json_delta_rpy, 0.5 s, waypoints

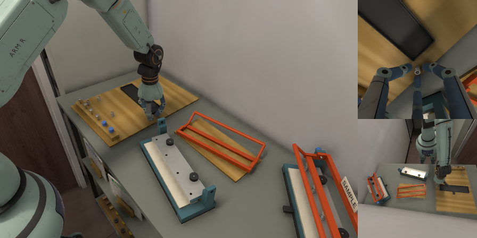R 497 130 32, 0 0 -100, 25 -97 0, 25, tips 0 -21 147, 18 10 147, -18 10 146. Base. Camera 97 -504 614, 50 59 -63, 77 -63 3

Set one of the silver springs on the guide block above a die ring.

{"arm": {"position": {"x": -0.1, "y": 0.0, "z": 0.1}, "grip": 0.00, "thumb": {"thumb_x": 0.0, "thumb_y": 10.2, "thumb_z": 0.0}, "index": {"index_x": -9.6, "index_y": -5.2, "index_z": 0.2}, "middle": {"middle_x": 7.6, "middle_y": -4.9, "middle_z": 0.1}}, "base": {"forward": 0.0, "left": 0.2, "turn_left": 0.0}}
